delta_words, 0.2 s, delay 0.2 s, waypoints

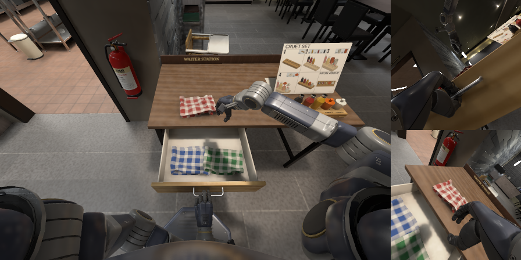R 128 499 437, 0 100 0, -42 0 91, 32, tips 15 23 124, 24 70 125, 6 71 125, -10 40 66, -21 39 60. L 51 729 143, 0 55 84, 1 84 -55, 0, tips 18 -39 121, 25 -55 127, 5 -47 120, -10 -43 56, -22 -42 51. Base. Head 0 54. Camera 1452, 0 81 58, 100 0 0

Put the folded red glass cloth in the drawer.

R left 1 tipaway 0 open 1t500500500i500501500m500501500r500500500l500500500 L near 3 tipaway 0 open 36t498517504i499482498m501476504r500502508l501502505 B500500500
